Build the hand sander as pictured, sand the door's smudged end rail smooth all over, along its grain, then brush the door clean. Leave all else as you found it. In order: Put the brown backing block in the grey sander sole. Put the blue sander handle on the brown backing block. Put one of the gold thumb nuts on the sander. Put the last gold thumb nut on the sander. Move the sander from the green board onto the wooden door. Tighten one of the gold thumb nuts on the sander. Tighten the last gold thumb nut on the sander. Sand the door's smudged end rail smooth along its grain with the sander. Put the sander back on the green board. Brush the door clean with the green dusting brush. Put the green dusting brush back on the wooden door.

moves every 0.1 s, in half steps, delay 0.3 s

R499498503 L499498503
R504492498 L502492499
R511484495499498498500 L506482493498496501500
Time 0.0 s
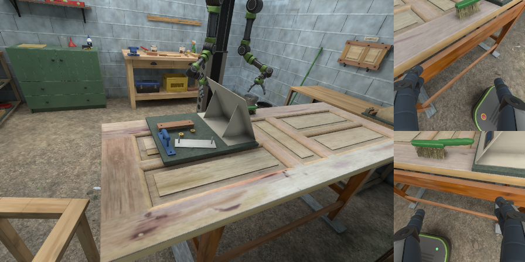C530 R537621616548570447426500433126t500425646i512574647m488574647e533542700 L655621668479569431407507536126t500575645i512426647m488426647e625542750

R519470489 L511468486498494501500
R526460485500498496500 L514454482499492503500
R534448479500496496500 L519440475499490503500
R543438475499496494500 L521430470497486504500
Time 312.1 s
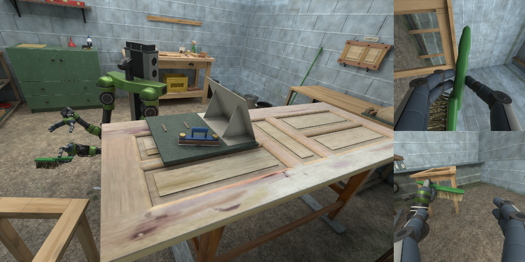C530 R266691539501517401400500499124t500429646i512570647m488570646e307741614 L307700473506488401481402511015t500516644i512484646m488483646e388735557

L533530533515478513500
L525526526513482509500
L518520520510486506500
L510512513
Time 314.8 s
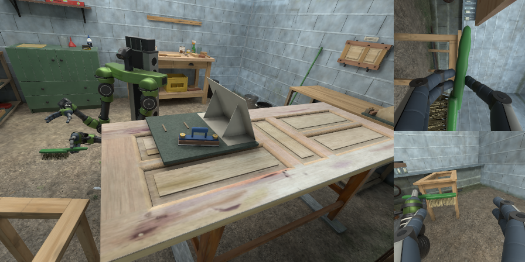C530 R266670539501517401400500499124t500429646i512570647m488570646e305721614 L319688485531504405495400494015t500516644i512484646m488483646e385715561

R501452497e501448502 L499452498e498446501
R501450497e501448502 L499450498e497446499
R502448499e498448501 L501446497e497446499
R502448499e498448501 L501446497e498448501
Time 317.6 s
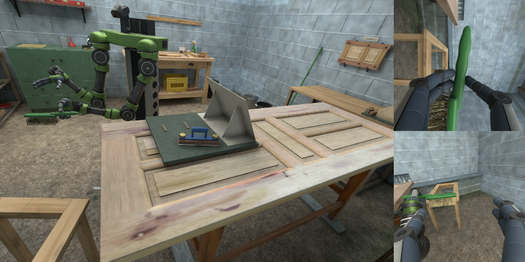C530 R266608539501517401400500499124t500429646i512570647m488570646e306659613 L319625485531504405495400494015t500516644i512484646m488484646e385653561

R501454497e504450503 L502456499e498448501
R501460497e506450504 L501460497e498448501
R501468497e506458504 L501468497e498456501
R501476497e504470503 L501476497e496468500
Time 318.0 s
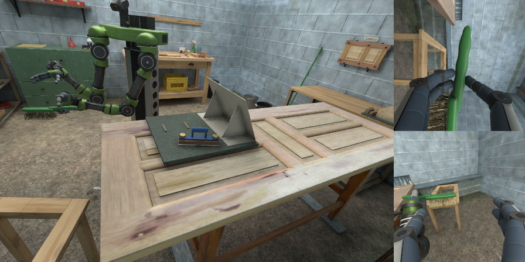C530 R266599539501517401400500499124t500429646i512570647m488570646e306650614 L319617485531504405495400494015t500516644i512484646m488483646e386644561

R501486497e501482502 L501484497e496480500
hold
hold
hold
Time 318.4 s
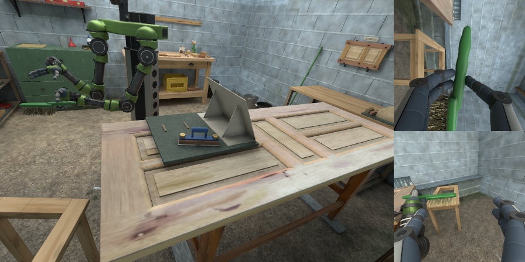C530 R266593539501517401400500499124t500429646i512570647m488570646e307643614 L319611485531504405495400494015t500516644i512484646m488484646e386636561

B499500501
B497498509
B492494524
B487490540
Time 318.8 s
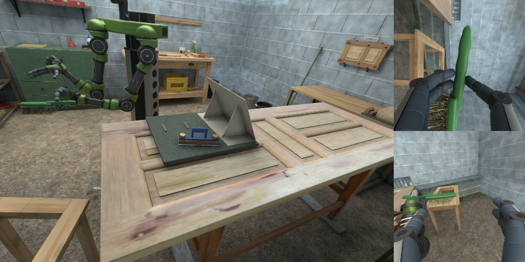C530 R266592539501517401400500499124t500429646i512570647m488570646e307642614 L319610485531504405495400494015t500516644i512484646m488484646e386635561

B482487554
B479485564
R503494507 B477484570
B476483573
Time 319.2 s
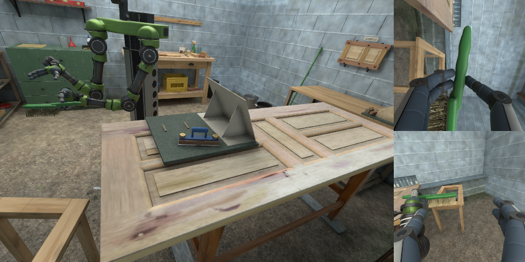C530 R271593533510517402400500490124t500429646i512570647m488570646e306642613 L328610484539505408496400493015t500516644i512484646m488483646e388635565

B477483571
B480484565
B483487555
B487490543
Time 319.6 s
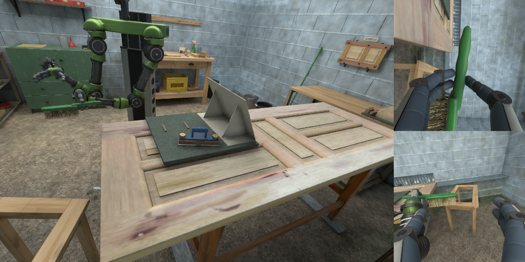C530 R287592525530517406405500470124t500429646i512570647m488570646e305642609 L354610488557504418497400493015t500516644i512484646m488483646e395635578

B491493528
B496497513
hold
hold
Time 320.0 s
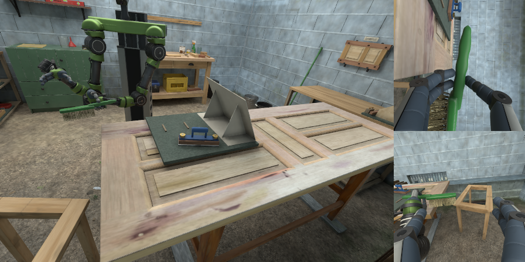C530 R300592520544517412410500456124t500429646i512570647m488570646e305642605 L371610494569504428498400492015t500516644i512484646m488484646e398635590

hold
hold
hold
L509498505498496501500
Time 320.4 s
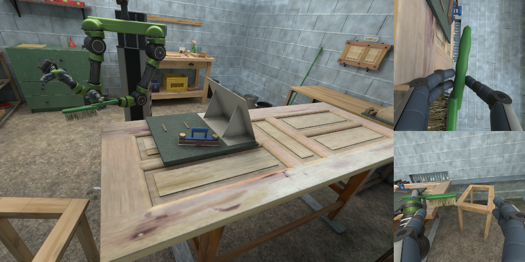C530 R301592519545517412411500455124t500429646i512570647m488570646e305641605 L373610494570505428498400492015t500516644i512484646m488483646e399635592

L519500507499492503500
L528500509499486503500
L536500511499482503500
L544498514498478501500
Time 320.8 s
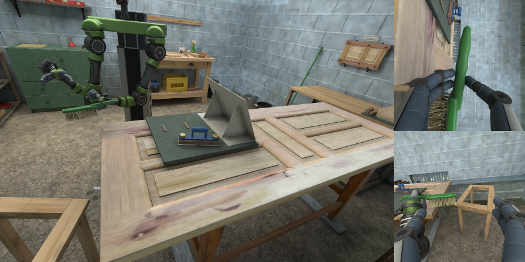C530 R301592519545517412411500455124t500429646i512570647m488570646e305642605 L373610494570504429498400492015t500516644i512484646m488484646e399635592

L552500517496474502500t500477490i500522490m500527485
L557500517497470504500
L560502518497468504500
L560500518499468503500
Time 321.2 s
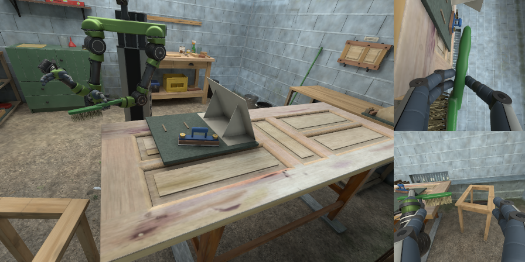C530 R301592519545517412411500455124t500429646i512570647m488570646e305642605 L379610496578504437500400492015t500516644i512484646m488484646e399635591

L562500519498468501500
L562500519496468502500
L562504519496470502500
L562508519497474504500
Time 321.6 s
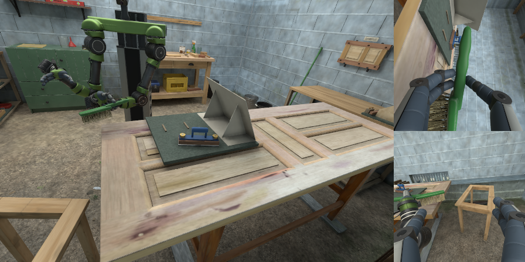C530 R301592519545517412411500455124t500429646i512570647m488570646e305642605 L390611500588505453502400493015t500517644i512485646m488484645e400635589

L560516518499478503500
L554522516499484503500
L547526515498490501500
L540528514
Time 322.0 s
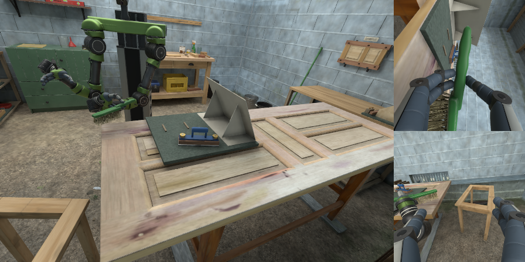C530 R301592519545517412411500455124t500429646i512570647m488570646e305641605 L401612503595505469504400495015t500517644i512485646m488484645e402635587

L533526513
L528524511
L524520509
L519516507
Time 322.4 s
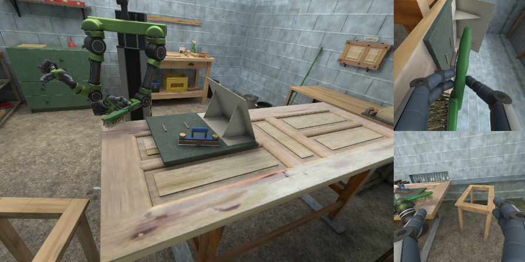C530 R301592519545517412411500455124t500429646i512570647m488570646e305642605 L408617505596505474504400495015t500517644i512485646m488484645e406636589

L516512506
hold
L506502504t500476489m500526487
hold
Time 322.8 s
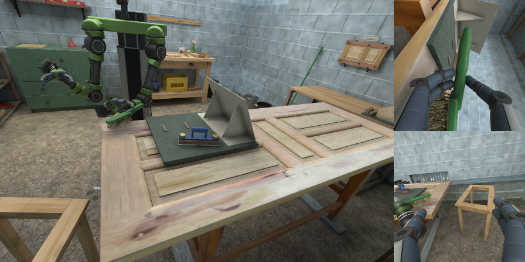C530 R301592519545517412411500455124t500429646i512570647m488570646e305641605 L412621507596505474504400495015t500517644i512485646m488484645e409638591

hold
hold
hold
hold
L502494504
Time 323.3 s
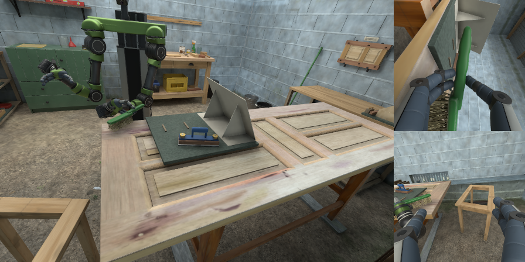C530 R301592519545517412411500455124t500429646i512570647m488570646e305641605 L413621507596505474504400495015t500517644i512485646m488484645e410638592

hold
hold
hold
L503504501
L503510501
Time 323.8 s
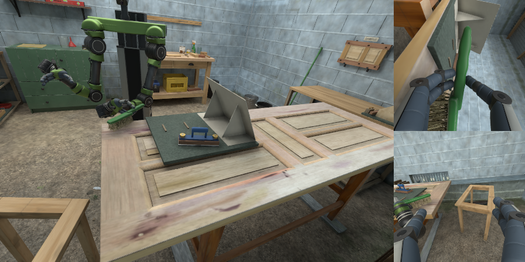C530 R301592519545517412411500455124t500429646i512570647m488570646e305641605 L413621507596505474504400495015t500517644i512485646m488484645e410638592

L503516501
L503520501
L502520499
L502518499
L502514499498500501500
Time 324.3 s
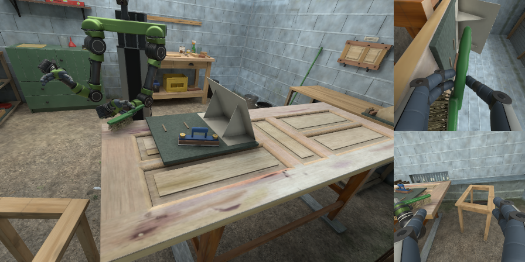C530 R301592519545517412411500455124t500429646i512570647m488570646e305641605 L413623507596505474504400495015t500517644i512485646m488484645e410638592

L501510502
L501506502
L501504502500500500500t500481492i500516493m500520491
Lt500493498i500505498m500507498
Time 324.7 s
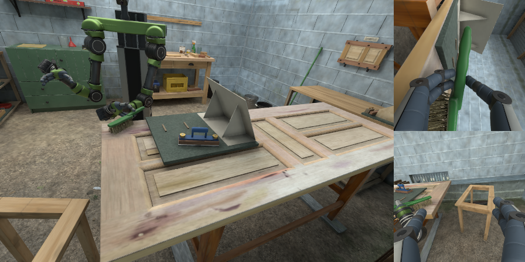C530 R301592519545517412411500455124t500429646i512570647m488570646e305641605 L413626507596505474504400495015t500517644i512485646m488484645e410638592

Lt500500499i500499500m500499500
Lt500501499i500497500m500497500
Lt500502499i500496500m500496500
Lt500502500i500495500m500495500
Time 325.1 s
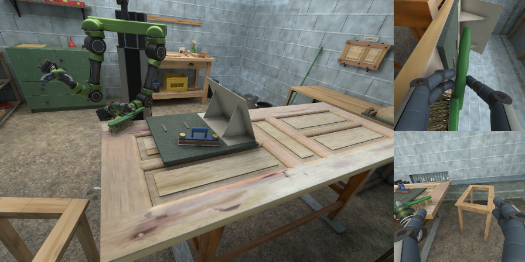C530 R301592519545517412411500455124t500429646i512570647m488570646e305641605 L413627507597505474504400495016t500518645i512485645m488485645e409638592

Lt500508501i500490501m500491501
Lt500509501m500492501
Li500493501m500493501
Lt500503500
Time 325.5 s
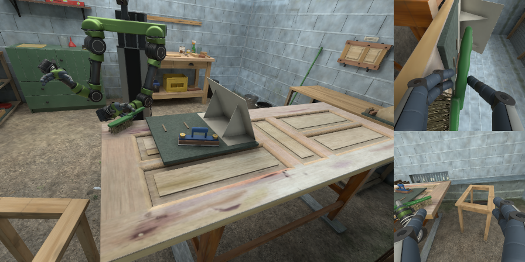C530 R301592519545517412411500455124t500429646i512570647m488570646e305642605 L413627507597505474504400495024t500522645i512482646m488481646e409638592

Lt500499500i500498500
Lt500499500
hold
hold
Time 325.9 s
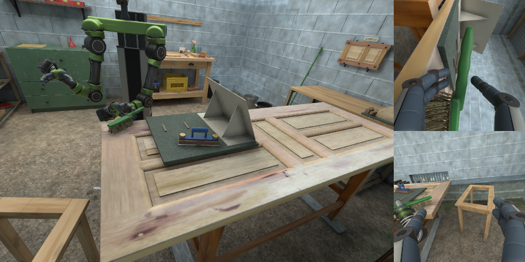C530 R301592519545517412411500455124t500429646i512570647m488570646e305641605 L413627507597505474504400495040t500530645i512473647m488473647e409638592

L493498503
L481496507
L468494511
L459494513
L448494516
L443490516501504497500t500504500i500496500m500495500
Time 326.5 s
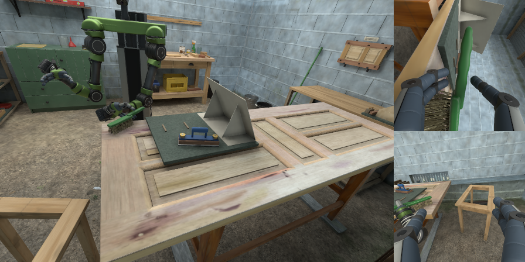C530 R301592519545517412411500455124t500429646i512570647m488570646e305641605 L412627507597505474504400495040t500529645i512472646m488472647e409638592

L450480506507514488500t500511500i500489500m500489500
L464472495514524478500m500489500
L478468486518534472500
L485464483519538471500
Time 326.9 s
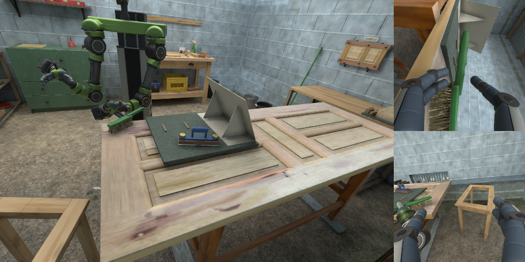C530 R301592519545517412411500455124t500429646i512570647m488570646e305641605 L403626509596504474503400495041t500530645i512472647m488472647e405636590

L486466480519540469500
L486466480520540468500
L485468478519540466500
L488468479519540466500
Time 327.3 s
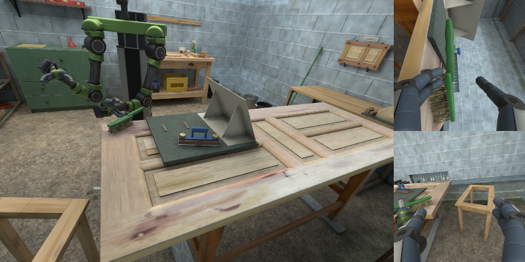C530 R301592519545517412411500455124t500429646i512570647m488570646e305642605 L398620507590494457487402486061t500540645i512462646m488462647e408639596

L492468477520540468500
L493470477520538468500
L498472477520538468500
L498474477522538467500
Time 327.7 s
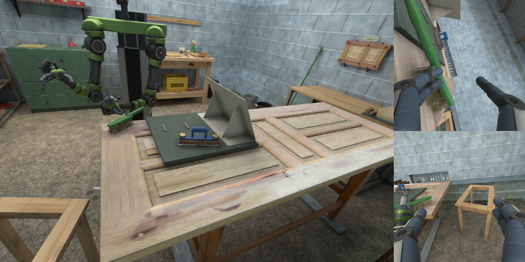C530 R301592519545517412411500455124t500429646i512570647m488570646e305641605 L394615502576485436465408480061t500540645i512462646m488461647e417642605

L501478475525538468500
L504480476527536469500
L507482477527536469500
L508484480527534469500
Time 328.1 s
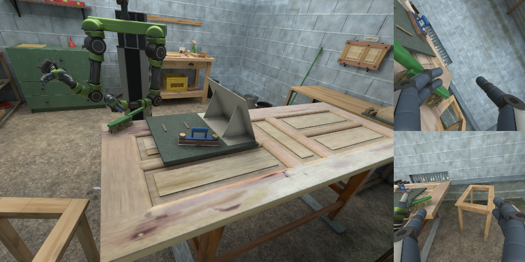C530 R301592519545517412411500455124t500429646i512570647m488570646e305641605 L393610497556482419444420479062t500540645i512462646m488461647e425643613

L508490485522528476500
L506494490517520481500
L506498493514516487500
L503496496509512491500
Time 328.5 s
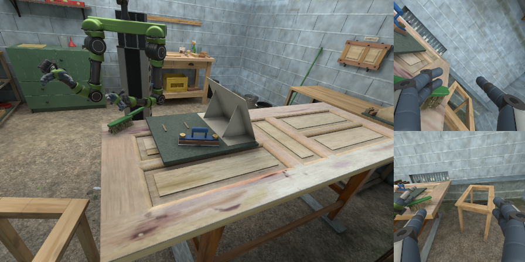C530 R301592519545517412411500455124t500429646i512570647m488570646e305641605 L393607492535488407426435481062t500540645i512462646m488461647e430643621

L502496499505508496500
L501496502
hold
hold
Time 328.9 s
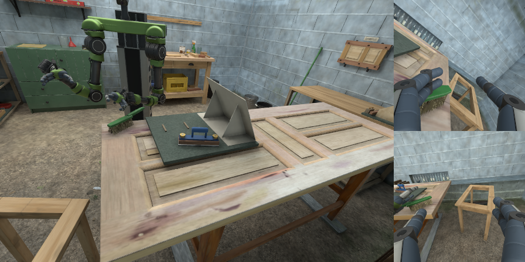C530 R301592519545517412411500455124t500429646i512570647m488570646e305641605 L394606491523494403419444484062t500540645i512462646m488461647e431643623

hold
L470504501504518489500
L443510501509534478500
L441512501517546470500
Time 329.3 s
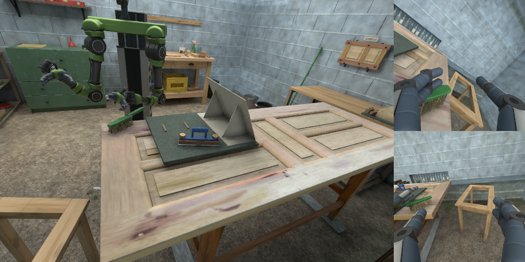C530 R301592519545517412411500455124t500429646i512570647m488570646e305641605 L394606491522495403418445485062t500540645i512462646m488461647e431643623

L461512501522546467500
L496512497529542464500
L526510494536536463500
L546510494539534461500
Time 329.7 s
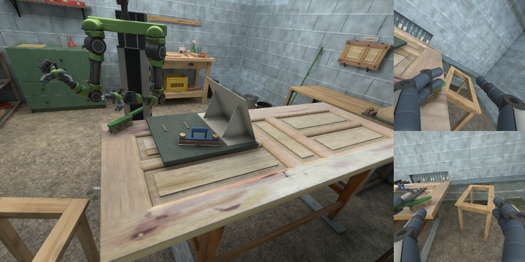C530 R301592519545517412411500455124t500429646i512570647m488570646e305641605 L386607490506498400411454496062t500540645i512462646m488461647e430643623

L553510495542534462500
L556512498540534463500
L557510499537536462500
L558510501537536462500
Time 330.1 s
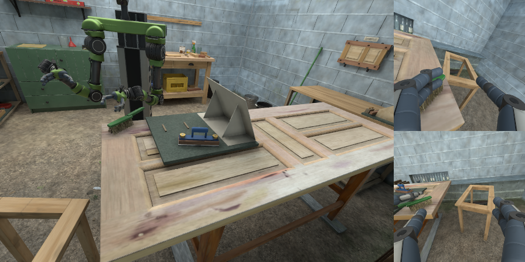C530 R301592519545517412411500455124t500429646i512570647m488570646e305641605 L387610489484518403404473511062t500540645i512462646m488461647e428643617

L559510503536536465500
L555510505535534470500
L548508508530530475500
L537508509524524480500
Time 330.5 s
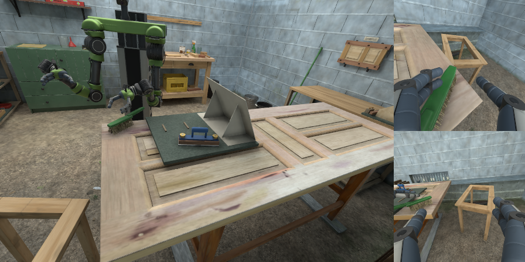C530 R301592519545517412411500455124t500429646i512570647m488570646e305641605 L397612489472544415404490527062t500540645i512462646m488461647e428642600

L528506509517518485500
L516504506512510492500
hold
hold
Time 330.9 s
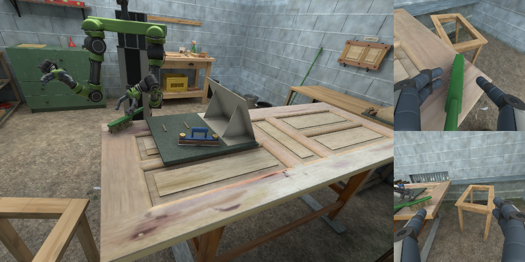C530 R301592519545517412411500455124t500429646i512570647m488570646e305641605 L405614490466563430410499543062t500540645i512462646m488461647e432637585

hold
L500508504
L498518505499498498500
L499530507
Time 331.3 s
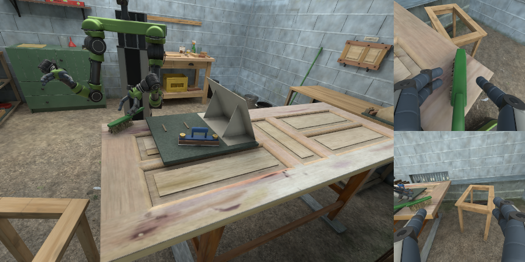C530 R301592519545517412411500455124t500429646i512570647m488570646e305641605 L407615491465568435412499547062t500540645i512462646m488461647e433636581

L498534505
L498534505
L497534504
L498530501502498499500
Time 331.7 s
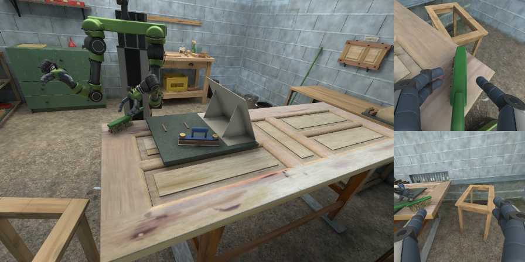C530 R301592519545517412411500455124t500429646i512570647m488570646e305641605 L407618491466568435412500547062t500540645i512462646m488461647e433637583

L497526499
L498522496
L499520498t500496500i500504500m500504500
L499514498t500495500i500505500m500505500
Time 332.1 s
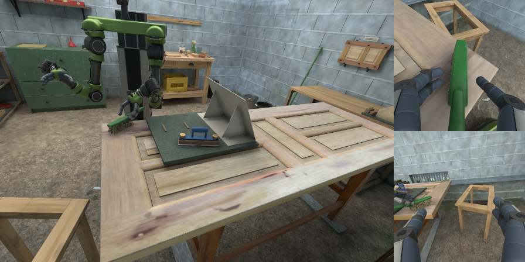C530 R301592519545517412411500455124t500429646i512570647m488570646e305641605 L407624491466568435411500546062t500540645i512462646m488461647e432638587

L497510499t500495500m500505500
L498506501
Lt500490498i500508499m500508499
L501500502t500496500i500503500m500503500
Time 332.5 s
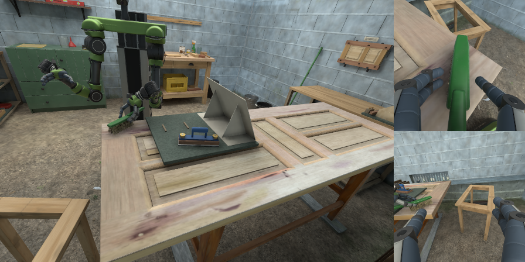C530 R301592519545517412411500455124t500429646i512570647m488570646e305641605 L406628491467569435411500546057t500538645i512464646m488463647e432639589

Lt500491498i500507499m500508499
Lt500496501i500505500m500505500
Lt500492500i500508500m500508500
Lt500490498i500508499m500508499
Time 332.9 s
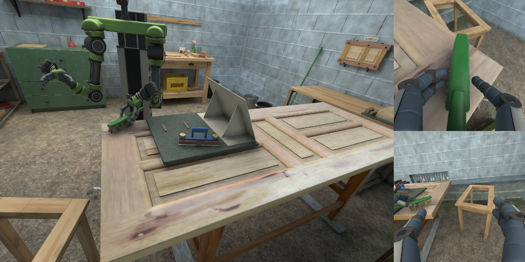C530 R301592519545517412411500455124t500429646i512570647m488570646e305641605 L406629491467569435411500546043t500530645i512470646m488470646e431639590

Lt500479492i500516495m500516495
Lt500473487i500522492m500520492
Lt500475489i500524492
Lt500475489i500527490m500517494
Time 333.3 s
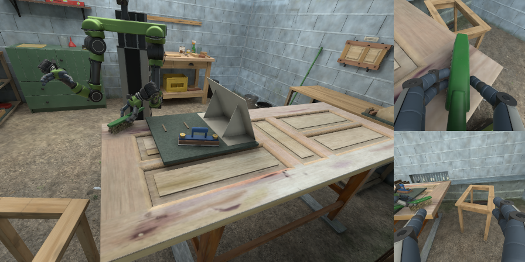C530 R301592519545517412411500455124t500429646i512570647m488570646e305641605 L406629491467569435411500546032t500524645i512475646m488477646e431639589

hold
Lm500516495
hold
hold
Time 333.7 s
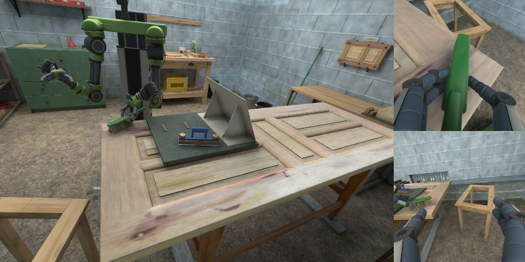C530 R301592519545517412411500455124t500429646i512570647m488570646e305641605 L406629490467568435411500546025t500521643i512474646m488482644e431639590

L501494502
L501488502
L501482502
L501478502
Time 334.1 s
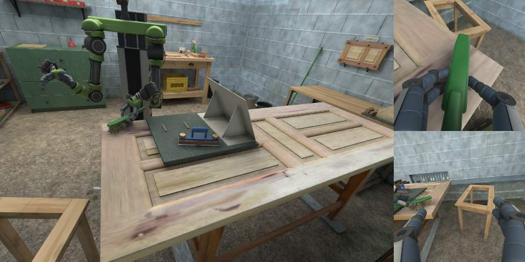C530 R301592519545517412411500455124t500429646i512570647m488570646e305641605 L406629491467568435411500546025t500521643i512475646m488483645e431639590

L501476502
L501474502
L502476504
L502478504
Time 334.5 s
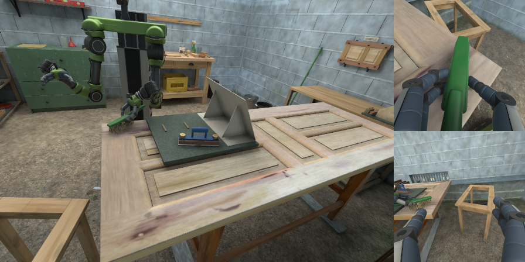C530 R301592519545517412411500455124t500429646i512570647m488570646e305642605 L406627491467569435411500546024t500520643i512474646m488484645e432639588

hold
hold
Lt500476490i500528489m500513494
hold
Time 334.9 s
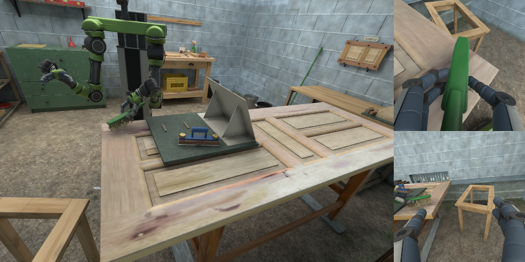C530 R301592519545517412411500455124t500429646i512570647m488570646e305641605 L406623491467569435411500546024t500520643i512474646m488484645e432638586

hold
L509492500498500501500
L518484500496498502500
L529478500495494503500
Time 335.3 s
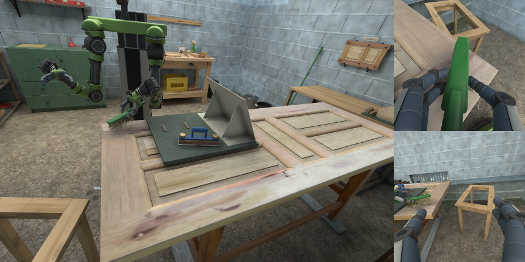C530 R301592519545517412411500455124t500429646i512570647m488570646e305641605 L406622491467569435411500546024t500521643i512475646m488484644e432638586

L536474501495492504500
L545470501495490504500
L552464502495488504500
L563460501495486503500
